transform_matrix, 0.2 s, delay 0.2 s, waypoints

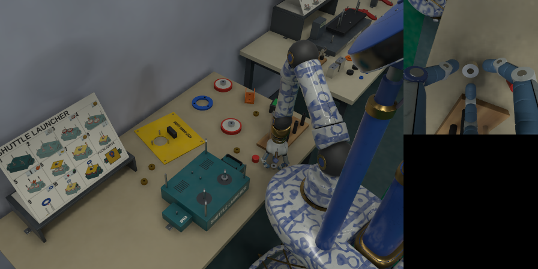R 365 -115 765, -1 0 -100, 99 15 -1, 40, tips 0 -28 146, 24 14 147, -25 14 146. Base. Camera -306 813 2022, 56 -44 -70, -62 -78 0
matrix: -0.155 0.988 -0.008 0.365 0.988 0.155 0.001 -0.115 0.003 -0.008 -1.000 0.765; gripper: 0.040; thumb: 0.000 -0.028 0.146; index: 0.024 0.014 0.147; middle: -0.025 0.014 0.146
base: 0.000 0.000 0.000

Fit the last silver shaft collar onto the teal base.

matrix: -0.163 0.987 0.000 0.365 0.987 0.163 0.008 -0.116 0.008 0.001 -1.000 0.756; gripper: 0.026; thumb: 0.000 -0.021 0.146; index: 0.016 0.010 0.147; middle: -0.019 0.011 0.146
